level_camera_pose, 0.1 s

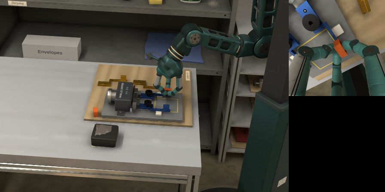R 117 969 1462, -2 99 10, 91 -2 41, 10, tips 0 -10 150, 17 10 153, -9 5 149. Base. Camera 1925, 2 56 83, 100 -3 0
R529742616498599510591498541010t500500500i500500500m500500500 B500500500

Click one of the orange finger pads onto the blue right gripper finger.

R529744616498599510591498541000t500505498i483490491m506496496
